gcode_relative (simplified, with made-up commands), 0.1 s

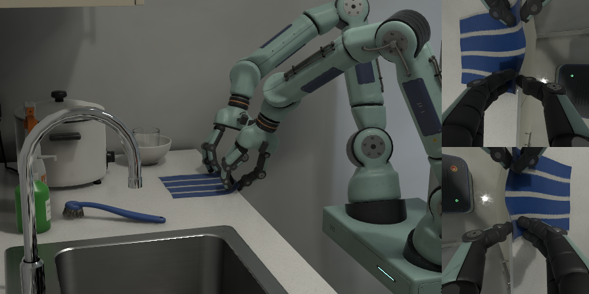R 479 -299 931, 33 26 -91, 94 -9 32, 12, tips 0 -15 177, 15 13 178, -15 26 178. L 478 -165 931, 34 -26 -91, -94 -10 -32, 7, tips 0 12 177, 15 -9 178, -15 -26 178. Camera 1055 1606 1544, -28 -92 -27, -96 29 1

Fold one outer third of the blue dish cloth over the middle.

T1 G91 G1 X2.3 Y0.0 Z1.3 A0.0 B3.7 C1.1 S11.8
T1 M100 (index) 0.0 -1.1 0.0
T2 G91 G1 X1.9 Y0.8 Z1.6 A0.0 B3.8 C-1.0 S7.6
T2 M100 (index) 0.0 1.6 0.1
